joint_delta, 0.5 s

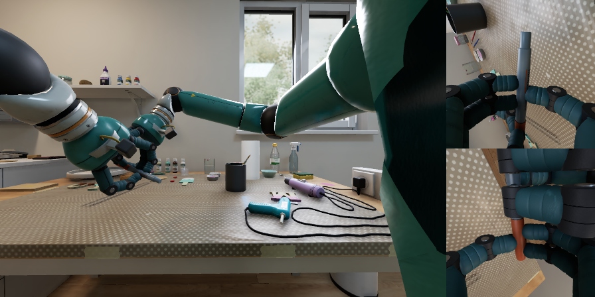R joints 90 67 -42 91 -69 81 110, 560 -144 146, -2 60 -80, -38 74 56, 5, tips 0 -12 128, 12 9 130, -12 10 130. L joints 127 40 -94 109 -133 34 -130, 509 -176 133, 38 -70 -60, -5 64 -77, 5, tips 0 13 128, 12 -9 130, -12 -9 130. Torso joints 350. Camera 154 -64 193, 70 -71 -1, -71 -70 0

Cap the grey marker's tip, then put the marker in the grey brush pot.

R492508502514504499505495t500518487i500484491m500484491 L503504496491507495493495t500483489i500515491m500516490
